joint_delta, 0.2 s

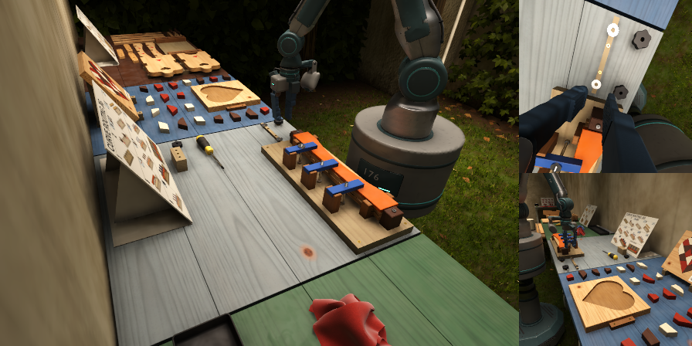R joints 67 21 131 -1 29 -135, 184 -362 103, -2 1 -100, -93 36 2, 30. Torso joints 173. Base. Camera 1054 260 597, -62 -53 -58, -66 75 3

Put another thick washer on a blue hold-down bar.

R548548444490505466500 B500500500
